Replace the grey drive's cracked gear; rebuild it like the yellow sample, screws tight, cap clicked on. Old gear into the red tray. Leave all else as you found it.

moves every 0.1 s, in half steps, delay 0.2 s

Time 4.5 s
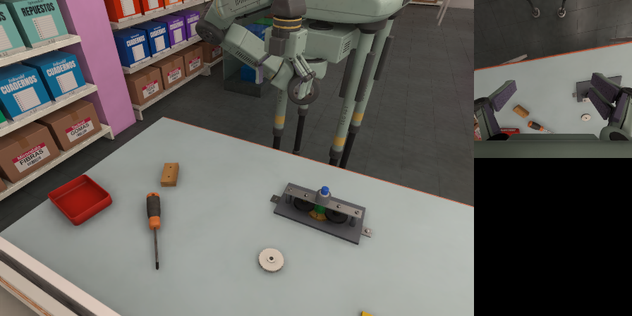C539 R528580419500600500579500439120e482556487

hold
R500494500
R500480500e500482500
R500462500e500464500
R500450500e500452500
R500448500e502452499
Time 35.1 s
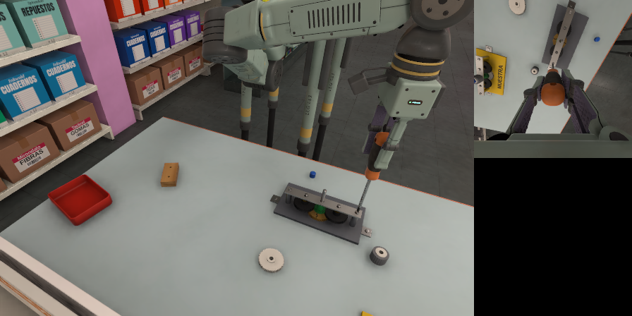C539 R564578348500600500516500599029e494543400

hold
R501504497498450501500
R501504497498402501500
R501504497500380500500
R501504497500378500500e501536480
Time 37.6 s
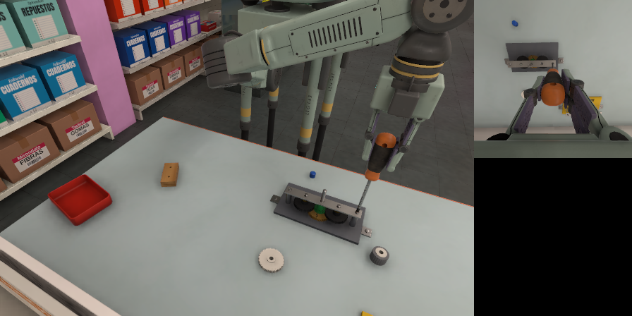C539 R565579349500600500596500473029e495554393

R497502499500376500500
R499502498501386502500
R499502498501426502500
R499502498500470500500
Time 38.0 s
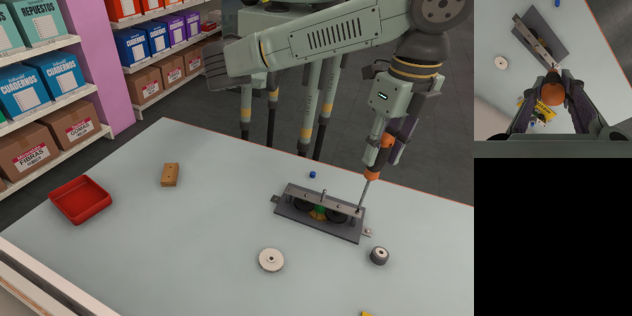C539 R564579349500600500584500555029e495556392

hold
R500502500
R500500500498500501500
R500496500
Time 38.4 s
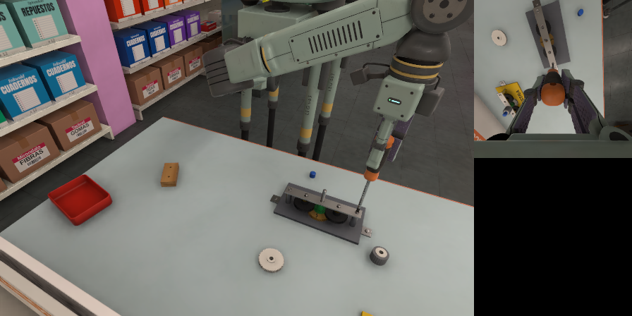C539 R564579349500600500569500573029e495557392

R500490500500508500500
R500490500500550500500
R503494501500594500500
R503498501500618500500
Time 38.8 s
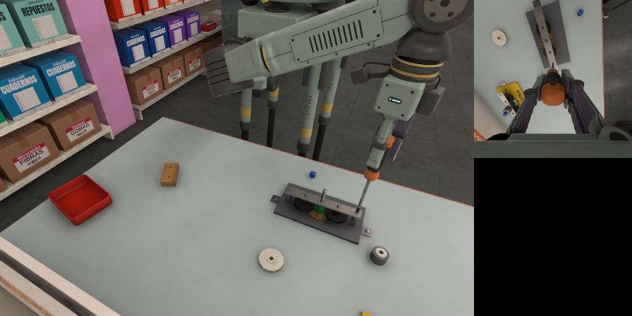C539 R564577349500600500573500569029e496556392

R503498501500620500500
R500500500500626500500
R502500499499622498500
R502500499499624498500
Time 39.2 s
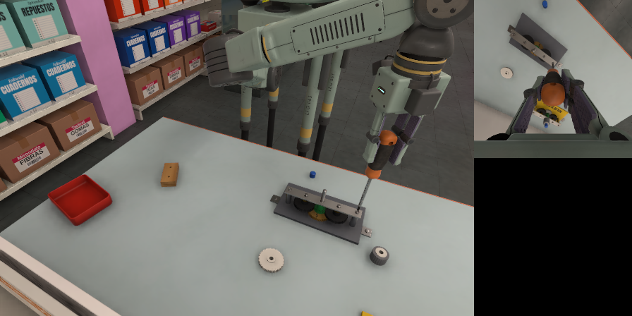C539 R565577349500600500600500493029e495551395

R502498499500624500500
R502498499500624500500
R502500499499622498500e500486507
R501500497499624498500
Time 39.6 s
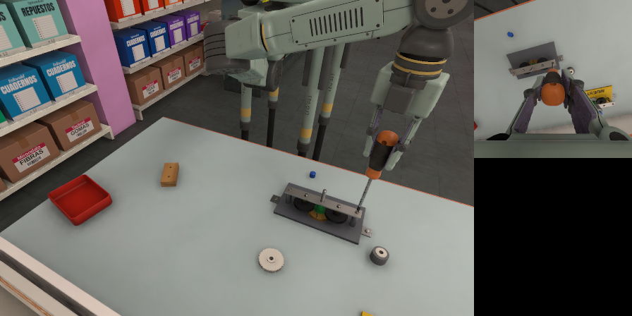C539 R565577349500600500558500419029e495545398

R499500498500622500500e499504498
R499498498500624500500
R501500497499624498500e500500500
R499500498500624500500e499498503
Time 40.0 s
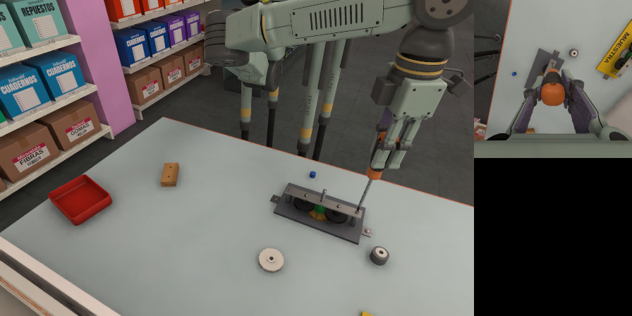C539 R565577348500600499475499403029e495544398

R499500498500622500500e501504497
R497500499500624500500e500500500
R497500499499624498500e497502499
R497498499500624500500e498500501
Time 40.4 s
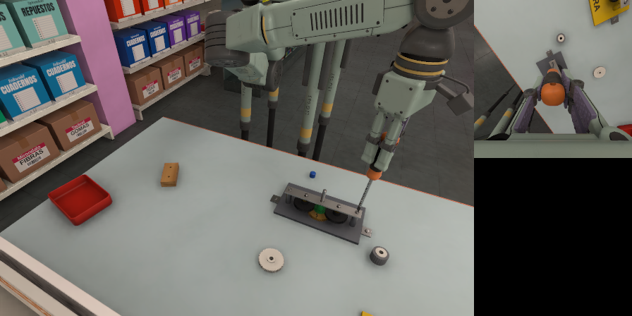C539 R565577348500600499409500458029e495544398

R498498501500624500500e500502500
R498500501500624500500e500500500
R498502501500616500500
R498506501500574500500
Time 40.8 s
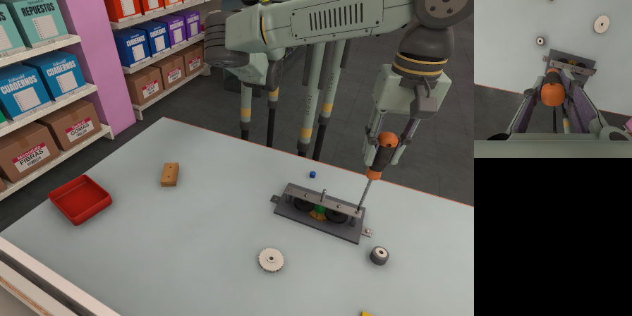C539 R564577348500600499410500544029e495544398

R501510502500522500500
R500510500500456500500
R501504497500406500500
R502502499500382500500
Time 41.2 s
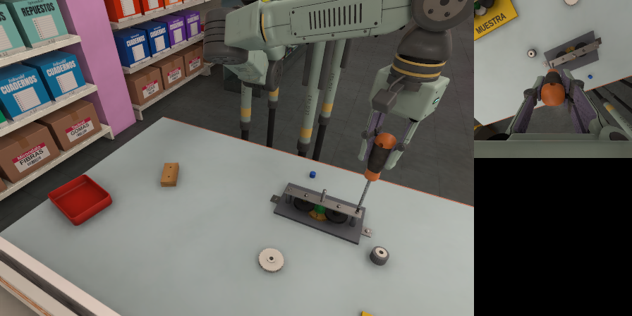C539 R564579348500600499433500575029e494544399

R502502499500376500500
R502502499500376500500
R502502499500374500500
R503502501500376500500
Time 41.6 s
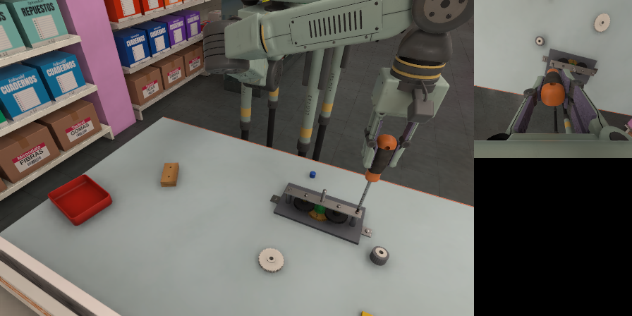C539 R564579348500600499400500502029e495549395

R501502502500378500500
R501502502500378500500
R501502502500378500500e500500500
R501502502501376502500
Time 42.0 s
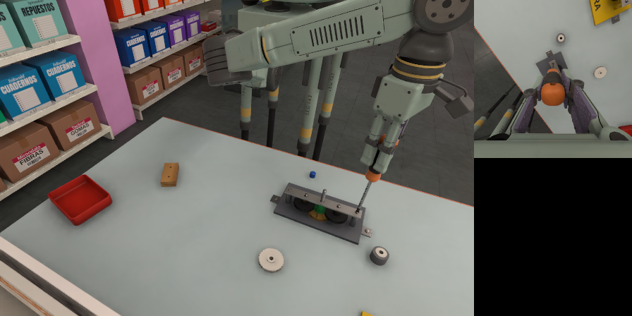C539 R565578348500600499435500424029e495554393

R501502502500374500500e500500500
R498502501500378500500e497496502
R498502501500378500500
R498502501500378500500e498498501
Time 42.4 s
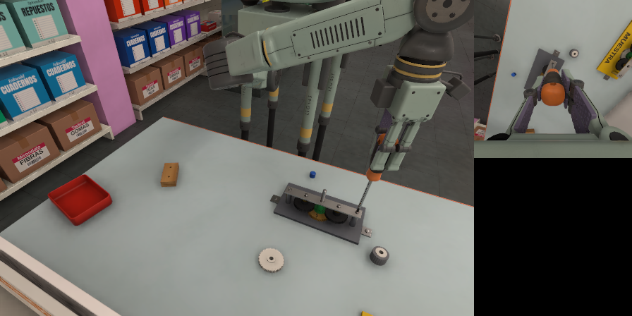C539 R565578348500600500518500402029e495554393

R498502501501376502500e501496502
R498502501501378502500
R498502501498376501500e498498501
R497502499500374500500
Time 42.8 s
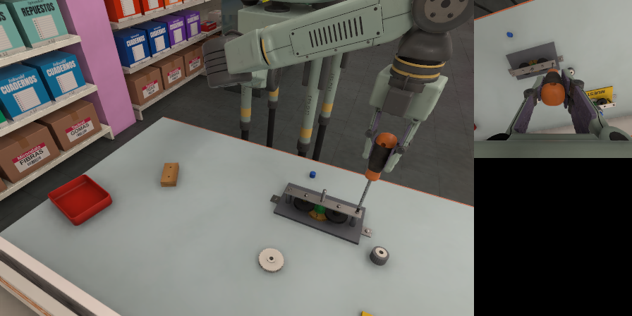C539 R565578349500600500587500450029e495554393

R497502499500376500500
R499502498499374503500e502502499
R499502498499384503500e499494503
R499502498500426500500
